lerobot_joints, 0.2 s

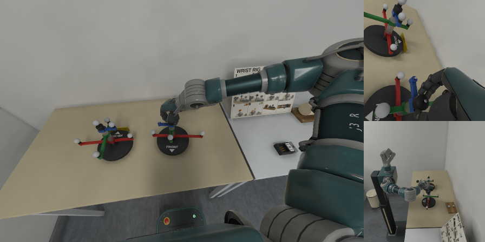R joints 108 42 -118 120 -113 39 -136, 480 -13 185, 0 0 -100, 69 73 0, 26, tips 15 26 125, 24 67 125, 7 67 125, -10 41 66, -21 39 59. Torso joints 797. Base. Head -8 52. Camera 128 -14 632, 61 -8 -79, -14 -99 0
{"j1.pos": 108.2, "j2.pos": 41.8, "j3.pos": -118.4, "j4.pos": 120.2, "j5.pos": -112.9, "j6.pos": 39.2, "j7.pos": -136.1, "grip.pos": 27, "thumb_x.pos": 14.7, "thumb_y.pos": 25.9, "thumb_z.pos": 124.7, "index_x.pos": 23.7, "index_y.pos": 67.0, "index_z.pos": 125.2, "middle_x.pos": 6.6, "middle_y.pos": 66.8, "middle_z.pos": 124.9, "ring_x.pos": -9.9, "ring_y.pos": 40.6, "ring_z.pos": 65.9, "little_x.pos": -21.4, "little_y.pos": 38.9, "little_z.pos": 59.5, "t1.pos": 797.3, "forward.pos": 0.0, "left.pos": 0.0, "turn_left.pos": 0.0, "pan.pos": -8.0, "tilt.pos": 52.0}

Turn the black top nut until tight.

{"j1.pos": 107.7, "j2.pos": 41.8, "j3.pos": -117.8, "j4.pos": 120.8, "j5.pos": -115.2, "j6.pos": 40.8, "j7.pos": -132.0, "grip.pos": 24, "thumb_x.pos": 14.8, "thumb_y.pos": 25.3, "thumb_z.pos": 123.6, "index_x.pos": 23.7, "index_y.pos": 63.0, "index_z.pos": 125.2, "middle_x.pos": 6.6, "middle_y.pos": 62.8, "middle_z.pos": 124.9, "ring_x.pos": -9.9, "ring_y.pos": 40.5, "ring_z.pos": 65.6, "little_x.pos": -21.2, "little_y.pos": 38.9, "little_z.pos": 59.5, "t1.pos": 797.3, "forward.pos": 0.0, "left.pos": 0.0, "turn_left.pos": 0.0, "pan.pos": -7.9, "tilt.pos": 52.0}
